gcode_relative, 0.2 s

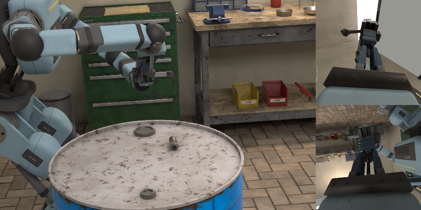R 510 -411 1102, -13 76 -64, -98 -17 0, 24. L 505 -375 1073, 13 -76 64, -11 63 77, 14. Camera 490 -2130 1559, 2 94 -35, 100 -5 -6

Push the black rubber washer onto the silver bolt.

T1 G91 G1 X-0.7 Y4.5 Z-4.0 A0.0 B0.0 C0.0 S0.0
T2 G91 G1 X0.0 Y0.1 Z0.0 A0.0 B0.0 C0.0 S0.0
